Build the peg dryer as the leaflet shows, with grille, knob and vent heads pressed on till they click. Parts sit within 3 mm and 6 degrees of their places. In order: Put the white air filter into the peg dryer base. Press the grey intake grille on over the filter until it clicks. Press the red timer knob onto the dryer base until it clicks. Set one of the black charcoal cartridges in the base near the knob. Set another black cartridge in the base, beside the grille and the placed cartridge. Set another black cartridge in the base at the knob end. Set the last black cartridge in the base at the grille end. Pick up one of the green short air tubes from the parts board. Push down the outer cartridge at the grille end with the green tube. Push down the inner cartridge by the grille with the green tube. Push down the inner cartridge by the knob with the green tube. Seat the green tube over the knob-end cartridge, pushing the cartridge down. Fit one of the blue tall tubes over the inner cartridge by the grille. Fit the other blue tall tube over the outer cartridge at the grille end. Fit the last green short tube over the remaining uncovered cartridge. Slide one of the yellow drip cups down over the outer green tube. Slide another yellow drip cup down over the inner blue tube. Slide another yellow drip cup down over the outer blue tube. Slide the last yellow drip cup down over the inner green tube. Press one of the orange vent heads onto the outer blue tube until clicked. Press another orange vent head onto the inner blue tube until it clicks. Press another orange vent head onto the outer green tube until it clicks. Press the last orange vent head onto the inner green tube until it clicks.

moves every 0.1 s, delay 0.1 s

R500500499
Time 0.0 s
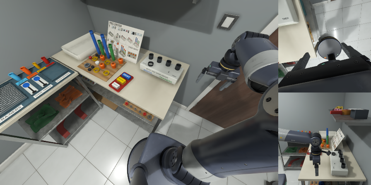C556 R595606331500600500590500456110e556527259 E526556

E490500
E465500
E434500
E413500
E412500
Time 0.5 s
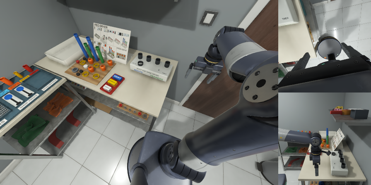C556 R577606345500600500596500472110e551527268 E516556

E434500
hold
hold
hold
hold
